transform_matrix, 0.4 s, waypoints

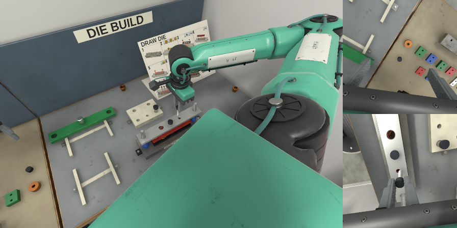R 373 -382 179, 0 0 -100, 97 -24 0, 17. L 599 140 254, 0 0 -100, -15 99 0, 110. Base. Head -47 53. Camera 105 -56 686, 41 -44 -80, -73 -69 0
right matrix: 0.242 0.970 0.003 0.373 0.970 -0.242 -0.001 -0.382 0.000 0.004 -1.000 0.179; gripper: 0.017
left matrix: -0.988 -0.153 0.000 0.599 -0.153 0.988 0.003 0.140 0.000 0.003 -1.000 0.254; gripper: 0.110
base: 0.000 0.000 0.000
head: -0.816 0.921

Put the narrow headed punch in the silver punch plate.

right matrix: 0.241 0.970 -0.002 0.366 0.970 -0.241 -0.002 -0.385 -0.003 -0.001 -1.000 0.175; gripper: 0.000
left matrix: -0.988 -0.153 -0.001 0.600 -0.153 0.988 0.003 0.140 0.000 0.003 -1.000 0.253
head: -0.813 0.920
